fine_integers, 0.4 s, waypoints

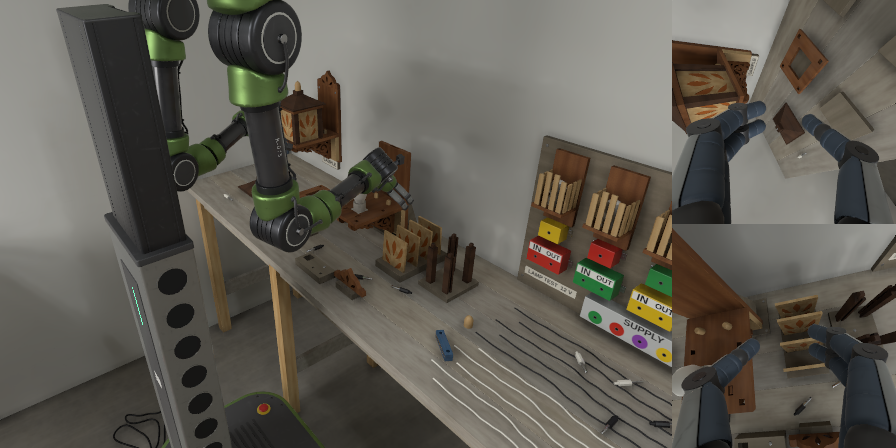R 582 -57 1033, 63 3 -77, -7 -99 -9, 54, tips 0 -36 145, 12 34 147, -12 35 146. L 443 379 1055, 62 42 -66, -54 -38 -75, 40, tips 0 29 146, 12 -28 146, -12 -28 147. Base. Camera -337 -1033 1711, 50 71 -50, 81 -59 -3
58213,-5718,103305,-28941,1449,-10327,5356,0,-3600,14538,1152,3430,14665,-1151,3502,14629,44333,37876,105513,-20769,10871,-5054,3966,0,2890,14564,1152,-2794,14626,-1152,-2778,14652,0,0,0

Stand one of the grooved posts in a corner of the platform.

58020,-10571,100680,-28009,165,-14253,5349,0,-3647,14542,1152,3387,14660,-1152,3451,14709,44340,37873,105507,-20759,10870,-5041,3995,0,2891,14589,1151,-2764,14608,-1152,-2722,14630,-1,-5,-3
